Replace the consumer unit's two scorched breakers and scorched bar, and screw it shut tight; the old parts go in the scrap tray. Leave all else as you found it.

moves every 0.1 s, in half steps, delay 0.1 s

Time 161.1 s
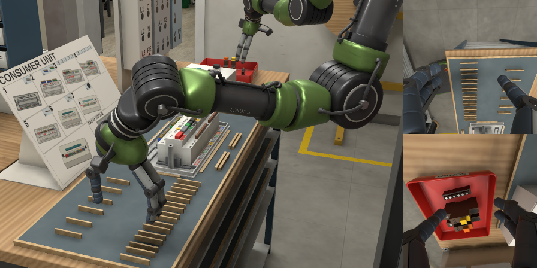C524 R541631718478598501475496403082t500450645i512548648m488550647e580569623 L469620437501600501409500542096t500557645i512444647m488444647e565577461

R484492341500514502500
R484500339500514502500
R484502339499514502500
R486502339499512502500
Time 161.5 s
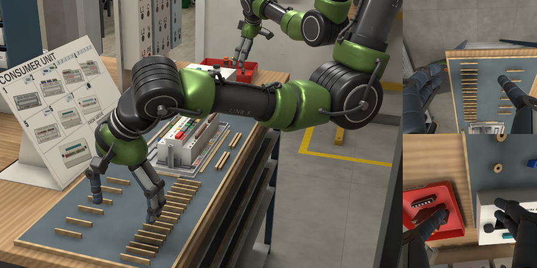C524 R538629690478597504467497406082t500450645i512549647m488550647e587578599 L469620437501600501409500542096t500557645i512444647m488444647e565577461

R486502339499512502500
R486506340499512502500
R487516353499512502500
R488526371
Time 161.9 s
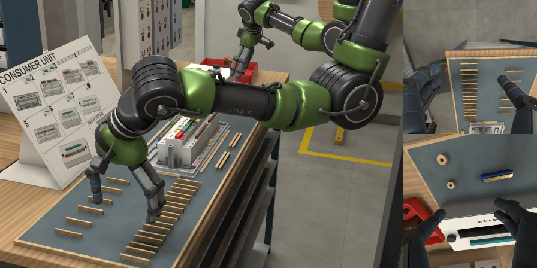C524 R535629663477597506460496408082t500450645i512549647m488550647e597580580 L469620437501600501409500542096t500557645i512444647m488444647e565577461

R492534411499504502500
R495536450498502500500
R499526482
R500514494
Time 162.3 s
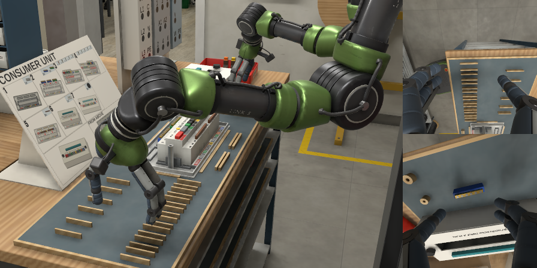C524 R533635648477597507457496410082t500450645i512549647m488550647e605580573 L469620437501600501409500542096t500557645i512444647m488444647e565577461

hold
hold
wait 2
R502508501500500498500
R502518501499500496500
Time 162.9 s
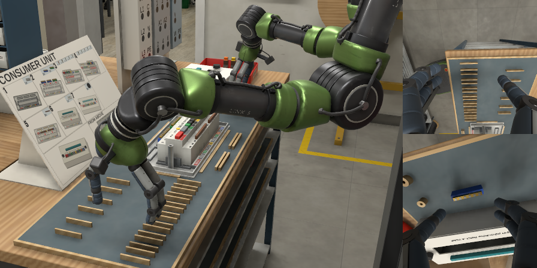C524 R533636647477597507457496410082t500450645i512549647m488550647e606580573 L469620437500600501409500542096t500557645i512444647m488444647e565577461

R502534501499500496500
R502546501499500496500
R502544501
R502536501
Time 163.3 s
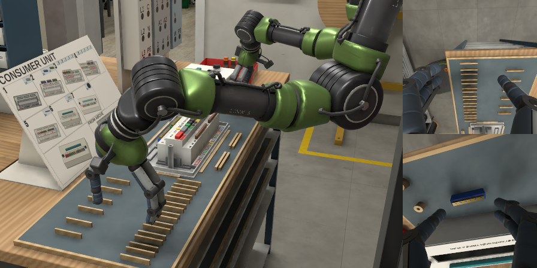C524 R534641648479598506457496410082t500450645i512549647m488550647e605580574 L469620437501600501409500542096t500557645i512444647m488444647e565577461

R502526501
R502520501
R502512500
hold
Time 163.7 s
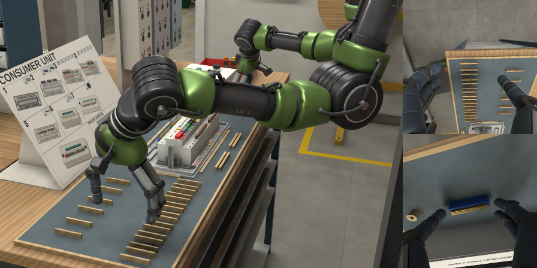C524 R534647648479598506457496410082t500450645i512549647m488550647e604580575 L469620437500600501409500542096t500557645i512444647m488444647e565577461

hold
hold
Rt500510500i500491500
Ri500484500
hold
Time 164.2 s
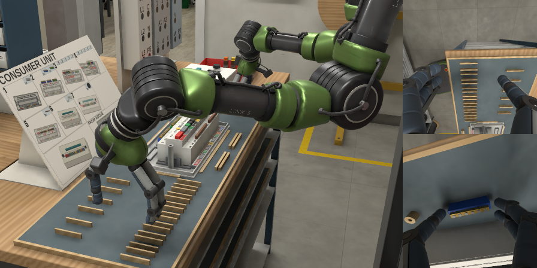C524 R534648648479598506457496410080t500451645i512548647m488550647e604580575 L469620437501600501409500542096t500557645i512444647m488444647e565577461

R502500501
Rt500505501i500486499
Rt500508500i500483498
Rt500510500
Rt500513499
Rt500515499
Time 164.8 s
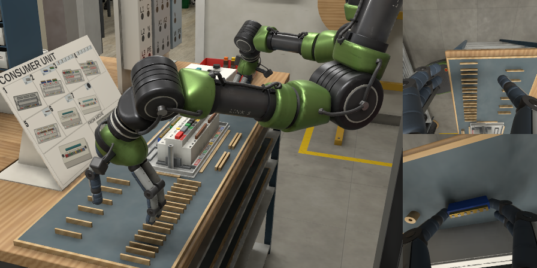C524 R534648648479598506457496410069t500458646i512538647m488550647e604580575 L469620437501600501409500542096t500557645i512444647m488444647e565577461

Rt500517498
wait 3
R502484500
R502462500
R500424500
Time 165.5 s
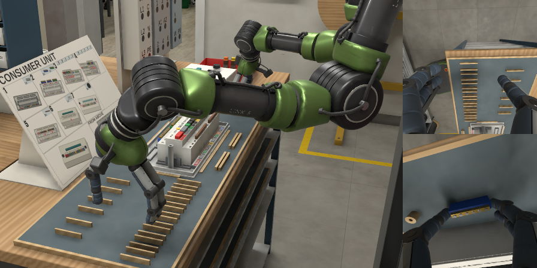C524 R534647648479598506457496410068t500460646i512541647m488550647e604580575 L469620437501600501409500542096t500557645i512444647m488444647e565577461

R499392494
R483378467
R467388434500500502500
R445424396501500504500
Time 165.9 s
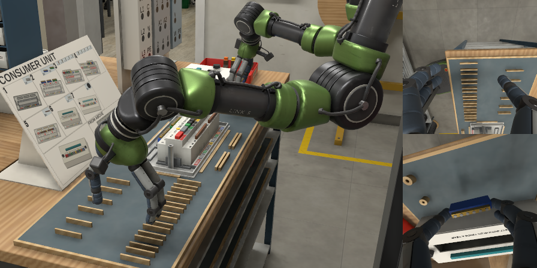C524 R533631646479598506457496410068t500460646i512541648m488550647e605580574 L469620437501600501409500542096t500557645i512444647m488444647e565577461

R432462371
R424488356500500506500
R421498353500500506500
R420500353500500508500
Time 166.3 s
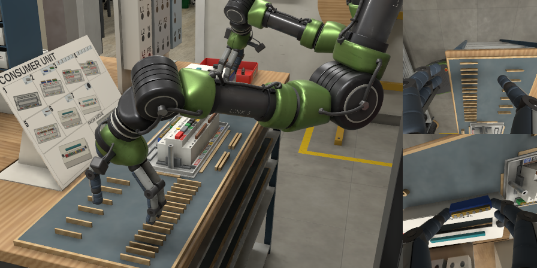C524 R522621626477597508457497410068t500460646i512541648m488550647e607580577 L469620437501600501409500542096t500557645i512444647m488444647e565577461

R418502354500500506500
R416502354500500506500
R412500357500498506500
R407500361500498508500
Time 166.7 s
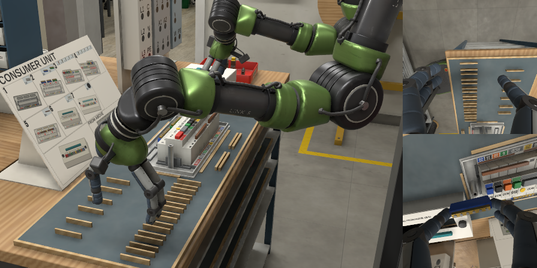C524 R507621601473596509456496410068t500460646i512541648m488550647e600580580 L469620437501600501409500542096t500557645i512444647m488444647e565577461

R402500364500500508500
R400500364500500508500
R398500367500500506500
R399504369500498506500
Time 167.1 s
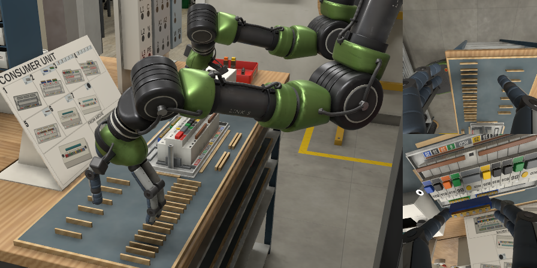C524 R490621577469595510457495410068t500460646i512541648m488550647e583579577 L469620437501600501409500542096t500557645i512444647m488444647e565577461

R403516376
R424548402496500493500
R448578435493500481500
R474582470490500478500
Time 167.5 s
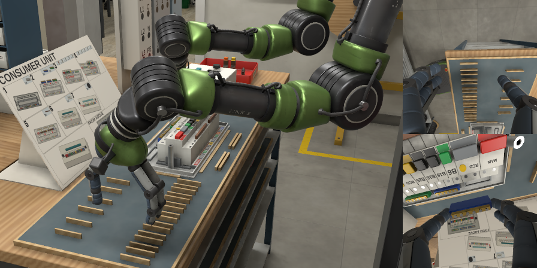C524 R473625555468594510457495410068t500460646i512541648m488550647e563573566 L469620437501600501409500542096t500557645i512444647m488444647e565577461

R489564490491500482500
R500534500
hold
hold
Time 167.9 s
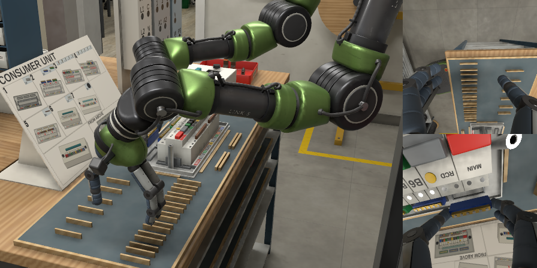C524 R469637551479598506456497410068t500460646i512541648m488550647e553568563 L469620437501600501409500542096t500557645i512444647m488444647e565577461

hold
R502500501
hold
R501504504
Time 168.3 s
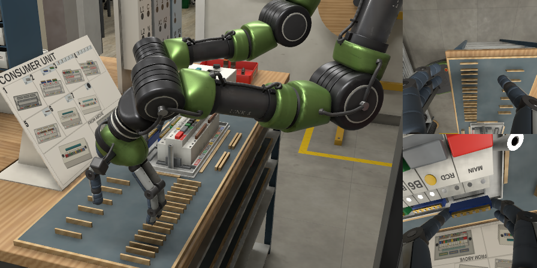C524 R469637551479598506456496410068t500460646i512541648m488550647e553568563 L469620437500600501409500542096t500557645i512444647m488444647e565577461

R503510505498500499500
R503520505
R505528505
R503528503
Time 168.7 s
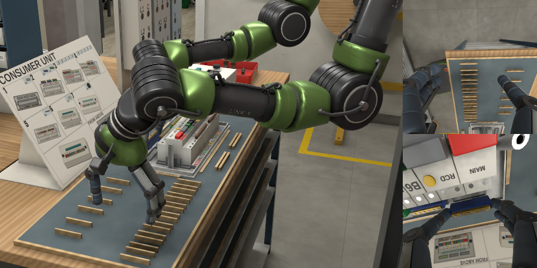C524 R469639551480598505456496410068t500460646i512541648m488550647e552567563 L469620437501600501409500542096t500557645i512444647m488444647e565577461

R503524503
R502520501
R504516501
R502514501
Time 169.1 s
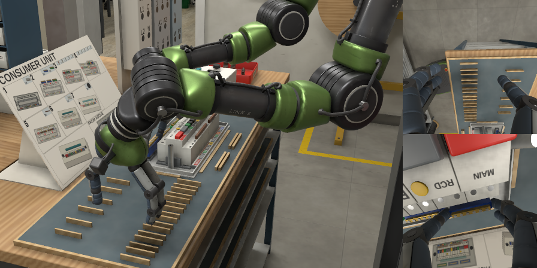C524 R470645551480598505456496410068t500460646i512541648m488550647e551567563 L469620437501600501409500542096t500557645i512444647m488444647e565577461

R502510501
R502506501
R502502501
hold
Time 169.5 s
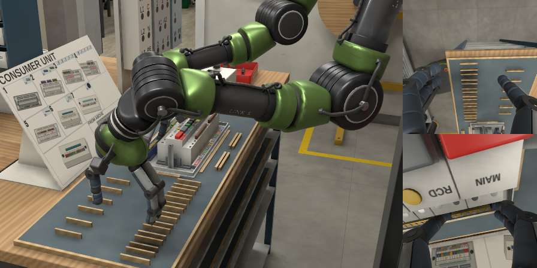C524 R470646551480598505456496410068t500460646i512541648m488550647e551566562 L469620437500600501409500542096t500557645i512444647m488444647e565577461

hold
Rt500499500i500490499
R502498500t500499500i500499500
R502488500t500499500i500501500m500502500
R502476500t500498500i500503500m500503500
R499458488497494503500t500499500m500501500
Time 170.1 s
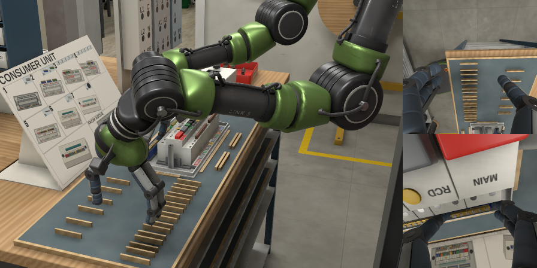C524 R470646551480598505456496410071t500458646i512543648m488550647e551566562 L469620437501600501409500542096t500557645i512444647m488444647e565577461

R498448474491488504500m500498500
R494456452484480508500t500499500i500502500m500495500
R493474440480476509500t500496500m500494500
R494500450483482506500m500496500
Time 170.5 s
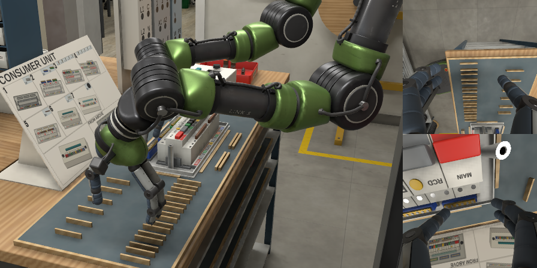C524 R468638545477597497464489407072t500457646i512544648m488549647e554568563 L469620437501600501409500542096t500557645i512444647m488444647e565577461

R497520472491490504500i500501499
R500526492
R502526500
R502526501
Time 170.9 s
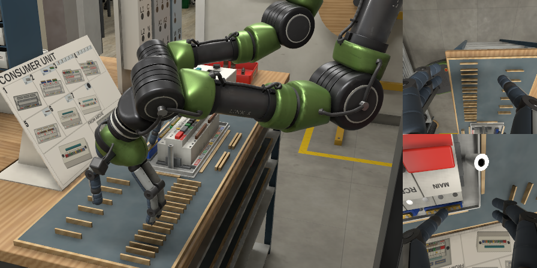C524 R467640539475596491470483406075t500454645i512545647m488546647e555568562 L469620437500600501409500542096t500557645i512444647m488444647e565577461

R502532501
R502532501
R503532503
hold
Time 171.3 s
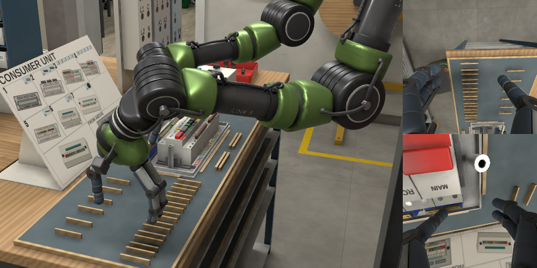C524 R467640539475597494470486406075t500454644i512545647m488546647e553567561 L470620437500600501409500542096t500557645i512444647m488444647e564576461

R503526503
R503508503t500499502
R502482501t500499503
R508436498
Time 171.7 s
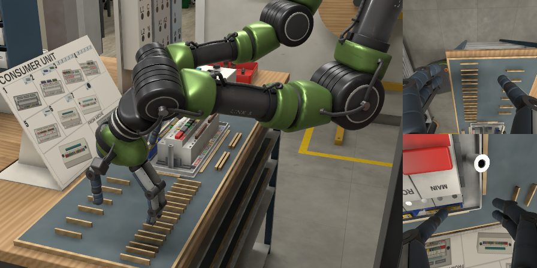C524 R467640539476597494470486406075t500454645i512546647m488546647e553567561 L469620437500600501409500542096t500557645i512444647m488444647e564577461

R512392491494494501500
R522390482502466500500t500501499
R529418474509432496500
R531450467515408494500
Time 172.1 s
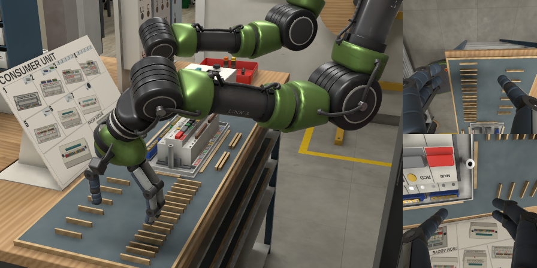C524 R469625537477597490480485403075t500453647i512546647m488546647e557570562 L469620437501600501409500542096t500557645i512444647m488444647e565577461

R530466465517396494500
R529476462517394496500
R532478463517394496500
R533478461517394496500
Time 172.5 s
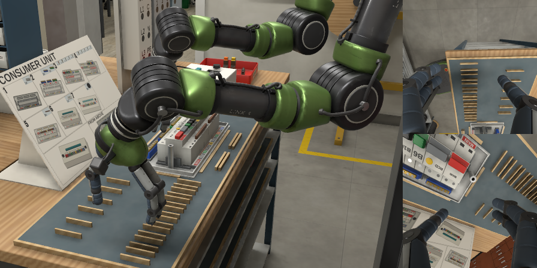C524 R474619530488599488541494409075t500454646i512546647m488546647e563572562 L469620437501600501409500542096t500557645i512444647m488444647e565577461

R535478460517394494500
R535480460517394494500
R534482463517400496500
R528484470514418497500
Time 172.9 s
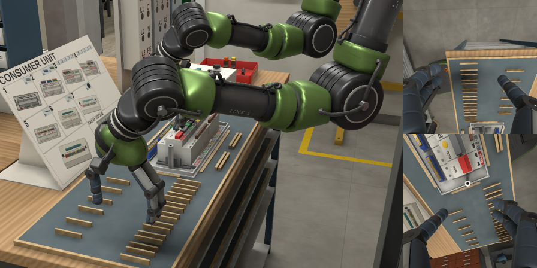C524 R480616523498600494587499451075t500454646i512546647m488546647e569574563 L469620437500600501409500542096t500557645i512444647m488444647e565577461

R520488481510440498500
R510492489504466499500
hold
hold
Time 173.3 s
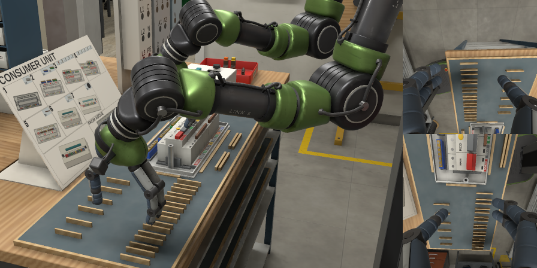C524 R483614519500600500599500484075t500454646i512546647m488546647e572575563 L469620437501600501409500542096t500557645i512444647m488444647e565577461

hold
B500499500
B499493497
B496481492
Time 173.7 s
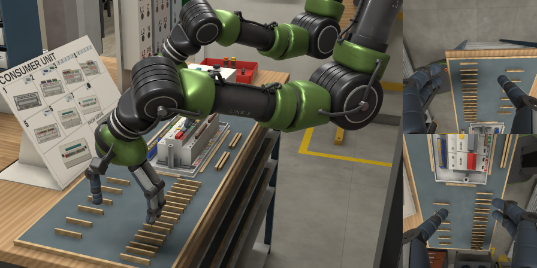C524 R483614519500600500599500484075t500454646i512546647m488546647e572575564 L469620437501600501409500542096t500557645i512444647m488444647e565577461

B493467487
B490455483
B488447479
R507498510 B486441477
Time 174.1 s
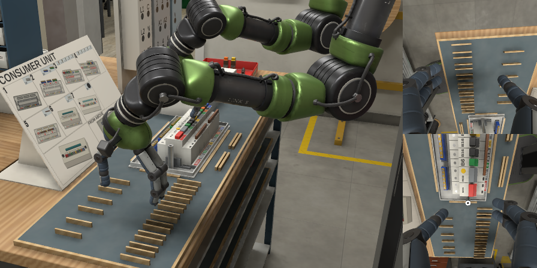C524 R487614539500600500598500480075t500454646i512546647m488546647e577576578 L470620457501600502411500545096t500557645i512444647m488444647e567577475

B486438476
B486440477
B488445478
B489453481
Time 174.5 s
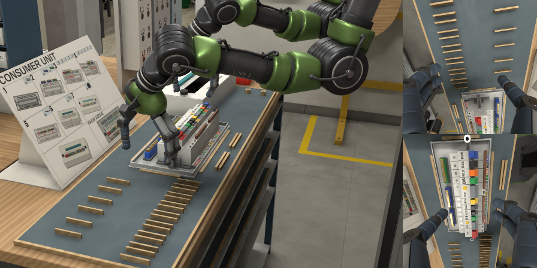C524 R498614575500600499596500473075t500454646i512546647m488546647e589575605 L475619494501600501414500552096t500557645i512444647m488444647e571577503

B492463485
B495476490
B498489495
hold
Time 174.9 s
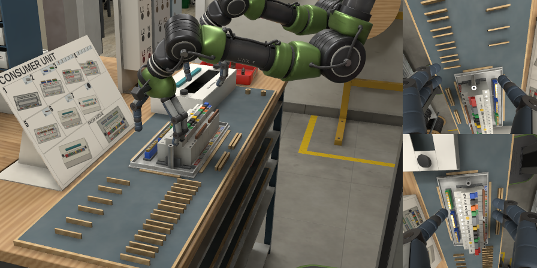C524 R504614593499600499595500469075t500454646i512546647m488546647e597575622 L478619514500600500416500555096t500557645i512444647m488444647e575577521

hold
hold
hold
hold
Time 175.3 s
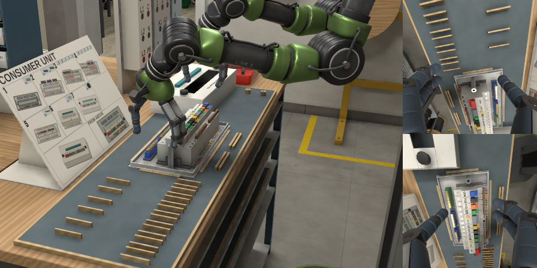C524 R503614591500600500595500469075t500454646i512546647m488546647e598575622 L477620511501600501416500555096t500557645i512444647m488444647e575577522

hold
hold
hold
hold
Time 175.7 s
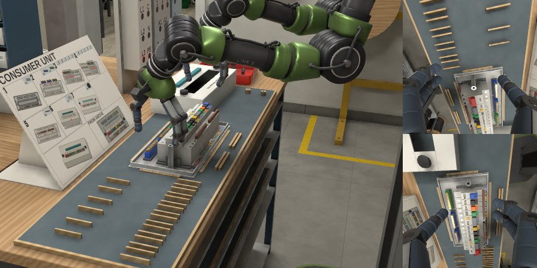C524 R504614593500600500595500469075t500454646i512546647m488546647e598575623 L477620513501600501417500555096t500557645i512444647m488444647e575577522

R500500511t500507500i500492500m500493500 Lt500492500i500507500m500507500
R497500529t500512500i500488500m500488500 Lt500488500i500511500m500512500
R493502560500502500500t500512500i500488500m500488500 Lt500488500i500511500m500512500
R488502585t500512500i500488500m500488500 Lt500488500i500512500m500512500
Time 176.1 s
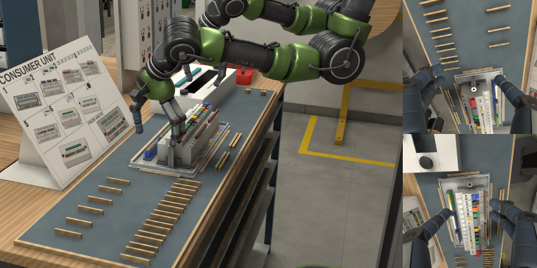C524 R503614595500600500595500469060t500461646i512538647m488539647e598576623 L477620512501600501416500555081t500549646i512451647m488452647e575577522

R482504607500502500500t500512500i500488500m500488500 Lt500488500i500512500m500512500
R478506618500502500500t500511500i500488500m500488500 Lt500488500i500512500m500512500
R477506625t500512497i500491498m500491498 L503498501t500498500i500502500m500501500
R478506627500504500500t500503500i500497500m500497500 Lt500488498i500510499m500510499
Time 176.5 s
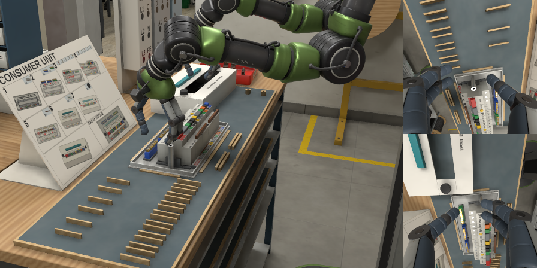C524 R499615613500600500595500468033t500475646i512525647m488525647e599576628 L477620513501600501416500555054t500536646i512464647m488465647e575577522

R480506628t500510497i500493498m500492498 Lt500497500i500504500m500503500
R480508628t500522491i500483494m500482494 Lt500496500i500505500m500505500
R480512628503502501500t500505499i500496499m500496499 Lt500487497i500510498m500510498
R479516624t500492503i500504502m500504502 Lt500501500i500501500m500501500
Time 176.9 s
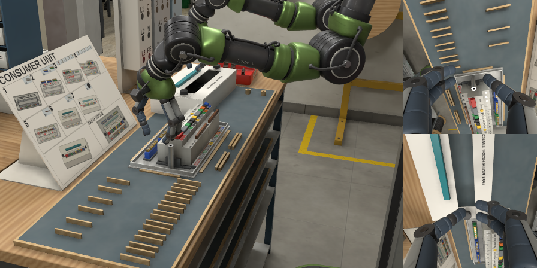C524 R495617635501600499594499467006t500490641i512514643m488513643e597576633 L477620513501600501416500555045t500531645i512469647m488469647e575577522

R482520616501504502500 Lm500499500
R485522604 Lt500507502
R490518580
R495512554
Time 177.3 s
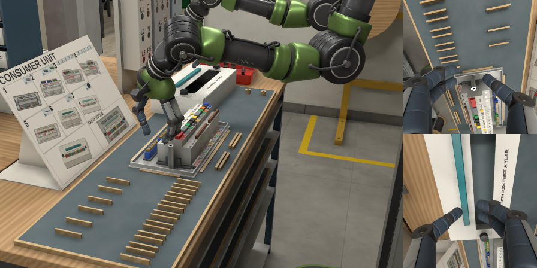C524 R492620655500600499594500465025t500478645i512521646m488521647e594575638 L477620513501600501416500555044t500531645i512470646m488470646e575577522

R498506527
hold
hold
hold
R503516503502502499500
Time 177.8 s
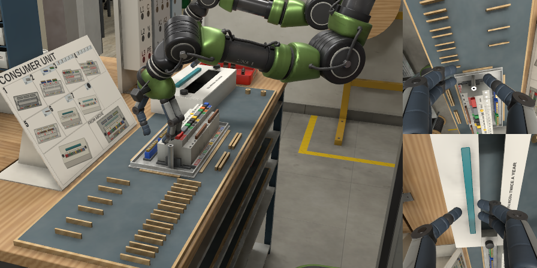C524 R491622660500600500594500465026t500478646i512521646m488521647e593574640 L477620513501600501416500555045t500531646i512470647m488470646e575577522

R502534506
R503550507
R502552506
R503544503
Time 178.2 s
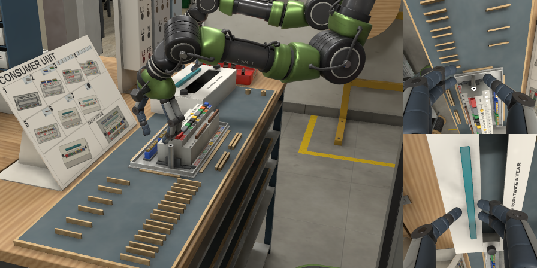C524 R491626661500600500593500464026t500478646i512521646m488521647e593574640 L477620513501600501416500555045t500531646i512470647m488470646e575577522

R503530501
R503516501
hold
hold
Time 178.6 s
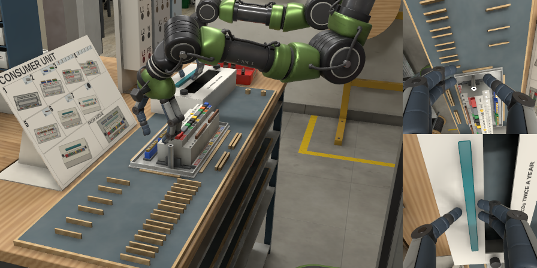C524 R491633661500600500593500464026t500478645i512521646m488521647e593574641 L477620513501600501416500555045t500531646i512470647m488470646e575577522

hold
Rt500499500m500501500
Rt500504500i500496500m500496500
Rt500505500i500495500m500495500
hold
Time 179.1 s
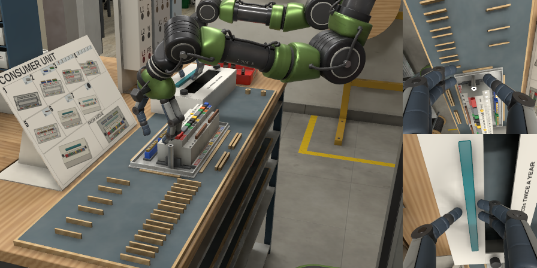C524 R491633661500600500593500464024t500479645i512520647m488520647e593574641 L477620513501600501416500555045t500531646i512470647m488470646e575577522

Rt500505500i500495500m500495500
Rt500505500i500501500m500501500
Rt500505500i500501500m500501500
Rt500505500m500501500
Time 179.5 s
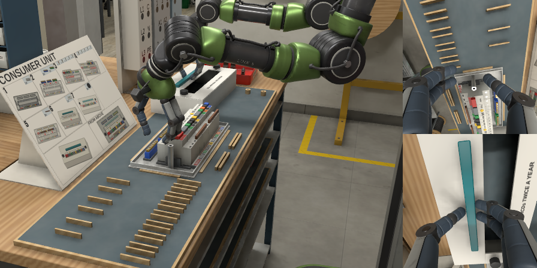C524 R491633661500600500593500464015t500485645i512517647m488517647e593574641 L477620513501600501416500555045t500531646i512470647m488470646e575577522

Rt500505500
Rt500505500
Rt500507497i500493498m500493498
Rt500523486i500479491m500479491
Rt500535473i500467483m500468483
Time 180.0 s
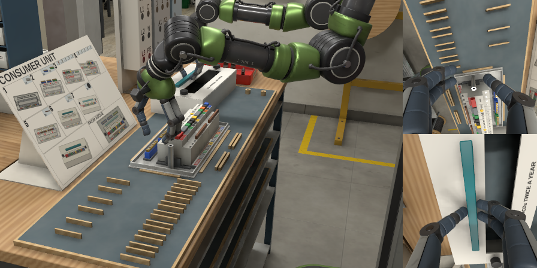C524 R491632662500600501593501464013t500489646i512519647m488519647e593574641 L477620513501600501416500555045t500531646i512470647m488470646e575577522

R506500498t500538470i500466481m500466481
R504492498t500537472i500467483m500467483
R504480498499500498500
R501452502498500496500i500467483
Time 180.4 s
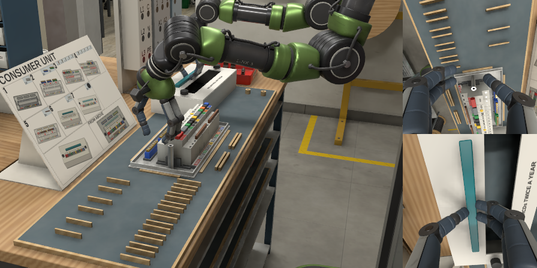C524 R491633661500600500593500464009t500490644i512516645m488516645e593575641 L477620513501600501416500555045t500531646i512470647m488470646e575577522

R496424502497500493500
R492392501495500489500t500534474i500465481m500466481
R491372493494500485500
R491384458495500487500t500533476m500465480
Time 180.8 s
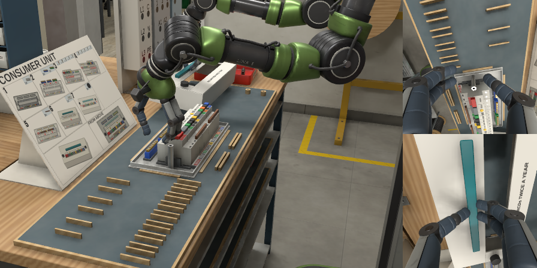C524 R490619661505600498593495464009t500492642i512518646m488518646e588572642 L477620513501600501416500555045t500531646i512470647m488470646e575577522

R492412414496498491500
R493450375
R491474356
R490490348499498498500
